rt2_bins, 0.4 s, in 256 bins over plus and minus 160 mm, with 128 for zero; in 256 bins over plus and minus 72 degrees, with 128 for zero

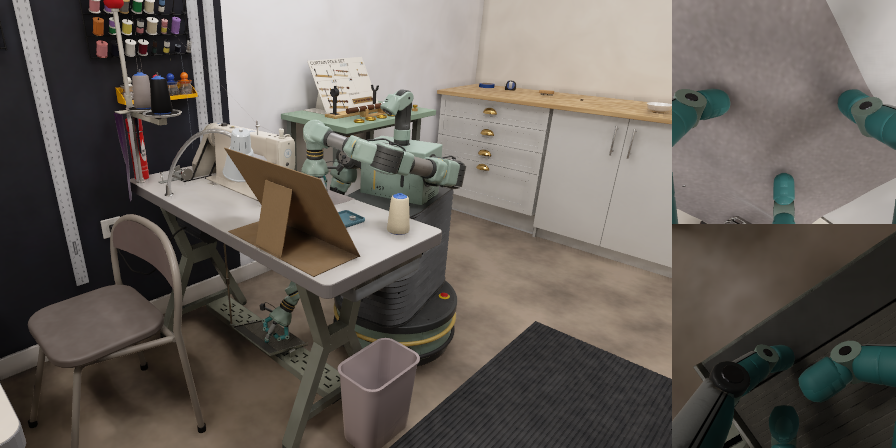R 492 -331 155, 51 -27 -82, -86 -27 -44, 9, tips 0 0 147, 17 10 109, -16 9 108. L 380 -162 775, 0 0 -100, 44 90 0, 85, tips 0 50 146, 44 -25 147, -44 -25 147. Base. Camera 1755 817 1384, -77 -50 -39, -55 84 1

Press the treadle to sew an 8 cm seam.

0 128 128 122 128 128 128 237 128 128 128 128 128 128 128 128 128 128 128 128 128 128 128 101 128 128 128 128 128 128 128 128 128 128 128 128
